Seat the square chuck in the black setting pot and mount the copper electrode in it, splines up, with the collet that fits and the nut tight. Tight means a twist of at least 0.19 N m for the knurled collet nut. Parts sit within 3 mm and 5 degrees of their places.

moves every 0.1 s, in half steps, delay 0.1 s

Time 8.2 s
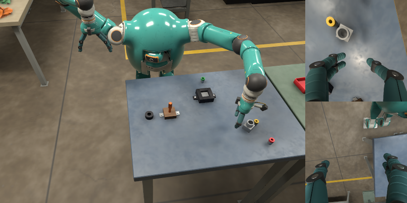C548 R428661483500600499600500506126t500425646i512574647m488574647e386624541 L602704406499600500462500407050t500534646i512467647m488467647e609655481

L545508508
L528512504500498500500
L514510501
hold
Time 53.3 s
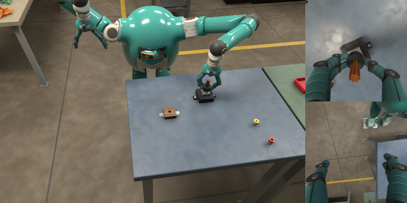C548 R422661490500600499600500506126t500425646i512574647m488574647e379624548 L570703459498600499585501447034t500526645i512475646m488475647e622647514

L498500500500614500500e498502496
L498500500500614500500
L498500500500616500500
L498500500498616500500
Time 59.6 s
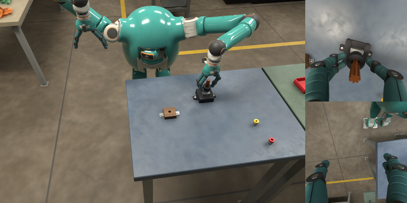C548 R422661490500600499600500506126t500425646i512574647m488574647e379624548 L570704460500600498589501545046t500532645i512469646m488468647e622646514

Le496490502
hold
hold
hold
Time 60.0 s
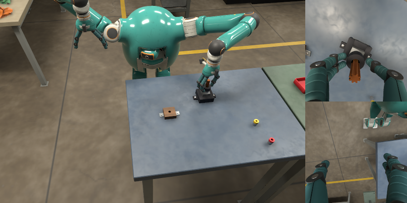C548 R422661490500600499600500506126t500425646i512574647m488574647e379624548 L570704459500600498587501549046t500532645i512469646m488468647e621644514

Lt500495500i500505500m500505500
hold
Lt500495500i500505500m500505500
Lt500495500i500505500m500506500
Lt500500501i500505500
Lt500497499i500502499m500503499
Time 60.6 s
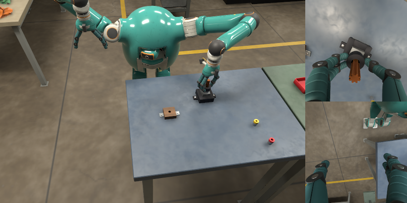C548 R422661490500600499600500506126t500425646i512574647m488574647e379624548 L570704459500600498587501549036t500528646i512474647m488474647e621644514

Lt500492497i500505498m500506498
Lt500486496i500508498m500509497
L502500500500524500500t500487496i500509498m500510497
L500500500500570500500t500487496i500510497m500511497
L500500500500602500500
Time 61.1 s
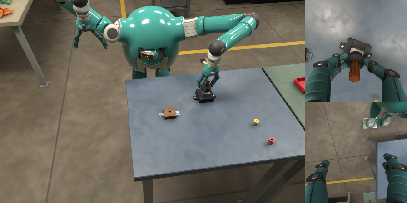C548 R422661490500600499600500506126t500425646i512574647m488574647e379624548 L570704459500600498596501528034t500526645i512475646m488474647e622645514

L500500500500612500500
L500500500498614500500i500510498
L500500500498614500500e500504498
L500500500500614500500
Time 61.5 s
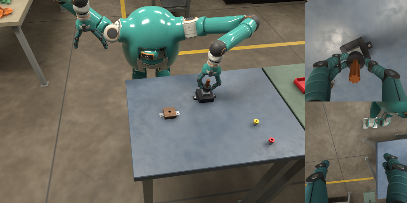C548 R422661490500600499600500506126t500425646i512574647m488574647e379624548 L570704459498600499585501447034t500526645i512475646m488474647e622647514

L498500500500614500500
L498500500500614500500e498502496
L498500500498616500500
L498500500498616500500
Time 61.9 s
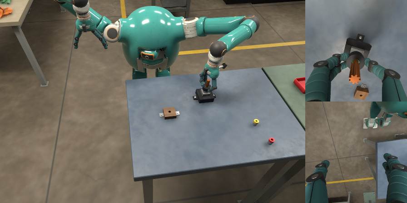C548 R422661490500600499600500506126t500425646i512574647m488574647e379624548 L570704459498600501516501401034t500526645i512475646m488475647e622648513

L498500502500614500500
L498500502500614500500e498502496
L498500502498614500500
L498500502498614500500
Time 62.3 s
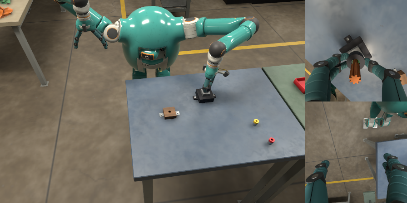C548 R422661490500600499600500506126t500425646i512574647m488574647e379624548 L570704459500600501437501422033t500526645i512475646m488475646e622649512

L500500502500614500500
L500500502500614500500e500502498
L500500504500614500500
L500500504500614502500
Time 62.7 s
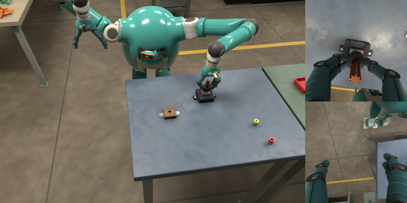C548 R422661490500600499600500506126t500425646i512574647m488574647e379624548 L570704459501600501400501496033t500526645i512475646m488475646e622650511

L500500502500614502500e500502500
L500502502500614500500
L500500504498614500500
L502500502500614500500
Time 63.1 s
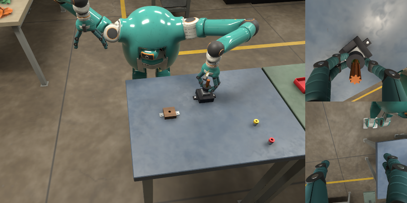C548 R422661490500600499600500506126t500425646i512574647m488574647e379624548 L570704459502600500431501572033t500526645i512475646m488475646e622651511

L502500502500614500500
L502502502500614500500e504502504
L502502502500614500500
L502500502500614500500
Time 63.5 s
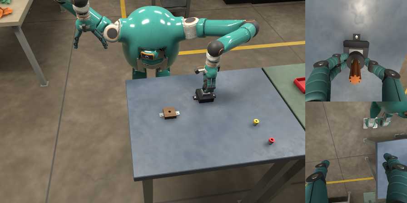C548 R422661490500600499600500506126t500425646i512574647m488574647e379624548 L570704459502600499508501600033t500526645i512475646m488475646e623652511

L502500500500614500500
L502500500500590500500e502502502
L502500500500544500500
hold
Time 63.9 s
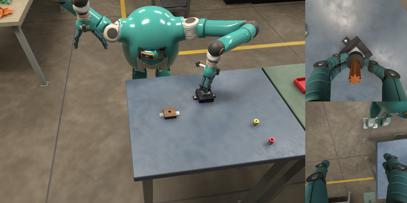C548 R422661490500600499600500506126t500425646i512574647m488574647e379624548 L570704459501600498564501577033t500526645i512475646m488475646e623653512

hold
Lt500490497i500507498m500508498
Lt500497499i500503499m500503499
Lt500501500i500499500m500499500
Lt500502500i500498500m500498500
Lt500503500i500497500m500497500
Lt500504500i500496500m500496500
Lt500504500i500496500m500496500
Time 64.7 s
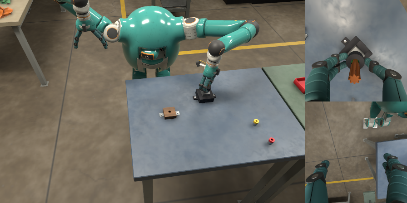C548 R422661490500600499600500506126t500425646i512574647m488574647e379624548 L570704460501600498564501577041t500529645i512471647m488471647e623653512

hold
L498500500500494500500t500502500
L498500500500456500500
L498500502500416500500
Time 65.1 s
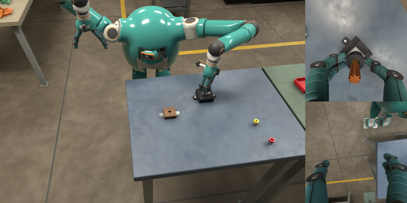C548 R422661490500600499600500506126t500425646i512574647m488574647e379624548 L570704460501600498553501585047t500532645i512469647m488468647e623653511

L500500502502398500500e496494498
L500500500502394500500
L498500498500392500500
L498500500500392500500e496490500
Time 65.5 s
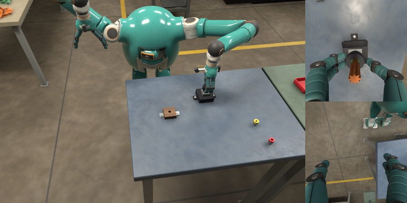C548 R422661490500600499600500506126t500425646i512574647m488574647e379624548 L570704460502600500479501598047t500532645i512468647m488468647e623653511

L498500500500392500500
L498500500500392500500
L500500498502392500500
L500500498502392500500
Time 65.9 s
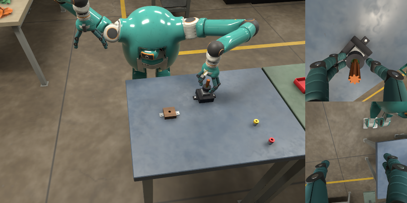C548 R422661490500600499600500506126t500425646i512574647m488574647e379624548 L570704460501600501415500552047t500532645i512468647m488468647e622651511

L500500498500392500500e498492502
L500500500500394500500
L500498500500394500500
L500500498500392500500
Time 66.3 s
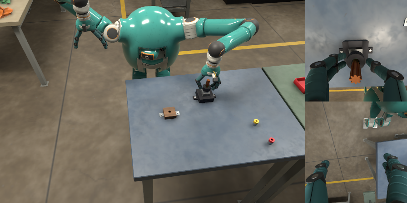C548 R422661490500600499600500506126t500425646i512574647m488574647e379624548 L570704459500600502403500476047t500532645i512468647m488468647e622650511

L500500498500392500500e498488504
L502500500502392500500
L500498500502392500500
L502500500502400500500
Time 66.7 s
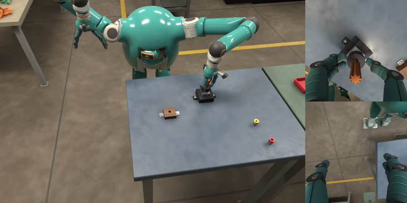C548 R422661490500600499600500506126t500425646i512574647m488574647e379624548 L570704459499600502450501413047t500532645i512468647m488468647e622649512

L502500498500438500500
L500500500500476500500
hold
L500500500
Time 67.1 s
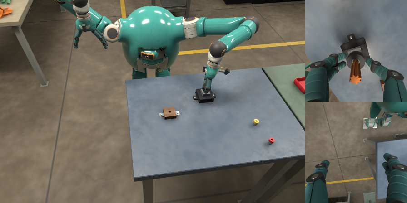C548 R422661490500600499600500506126t500425646i512574647m488574647e379624548 L570704459498600501477501403047t500532645i512468647m488468647e622649512

Lt500496500i500504500m500504500
Li500505500m500505500
Lt500496500i500505500m500505500
Lt500496500i500505500m500505500
Lt500496500i500505500m500505500
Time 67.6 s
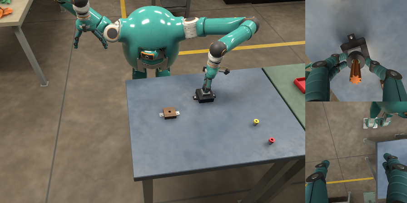C548 R422661490500600499600500506126t500425646i512574647m488574647e379624548 L570704459498600501477501403038t500529645i512473647m488473647e622649512

Lt500501500i500501500m500505500
Lt500492498i500506498m500506498
Lt500483495i500512496m500512496
L500500500500506500500t500476491i500518494m500517494
L500500500500534500500
L500500500500564500500t500477491i500518494m500518494
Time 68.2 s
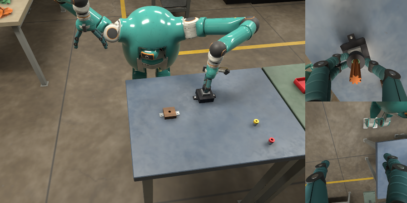C548 R422661490500600499600500506126t500425646i512574647m488574647e379624548 L570704459498600501472501404033t500526645i512476646m488476646e622649512

L500500500498578500500e498498498
L500500502498580500500
L500500502498580500500
L500500502500578500500
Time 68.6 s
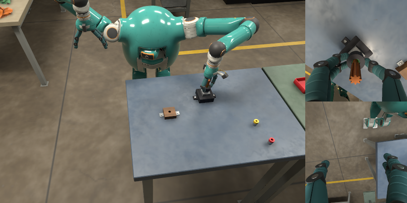C548 R422661490500600499600500506126t500425646i512574647m488574647e379624548 L570704459499600501425501434033t500526645i512476646m488476646e622649512

L500500502500570500500
L500500502500560500500
L500500502500556500500e498496500
L500502502500556500500
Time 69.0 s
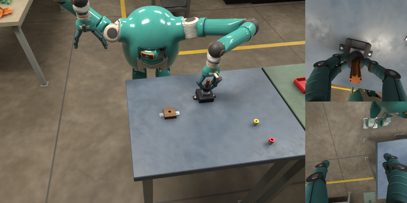C548 R422661490500600499600500506126t500425646i512574647m488574647e379624548 L570704459501600502402501478033t500526645i512476646m488476646e622650511

L500500502500556500500
L500500502500554500500
L500502500500554502500
L498502500500552502500
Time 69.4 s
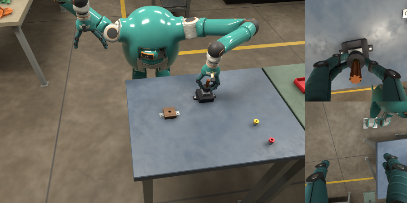C548 R422661490500600499600500506126t500425646i512574647m488574647e379624548 L570704459501600502402501518032t500526645i512475646m488477646e622651511

L498500500500534500500
hold
hold
Lt500483494i500515496m500512496
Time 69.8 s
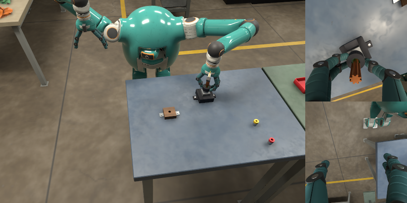C548 R422661490500600499600500506126t500425646i512574647m488574647e379624548 L570704460502600502407501537033t500526645i512475646m488476646e622651511

Lt500494499i500505499m500504499
Lt500501500i500499500m500499500
Lt500502500i500498500m500498500
Lt500503500i500498500m500497500
Lt500504500i500497500m500497500
Lt500504500i500496500m500495500
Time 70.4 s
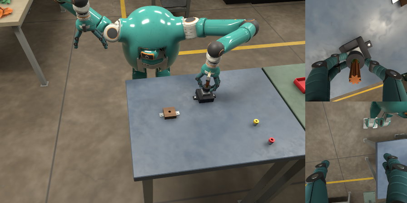C548 R422661490500600499600500506126t500425646i512574647m488574647e379624548 L569704459501600502407501537039t500529645i512472646m488473646e622651510

hold
Lt500502500
hold
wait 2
L502480500t500509500i500491500m500491500
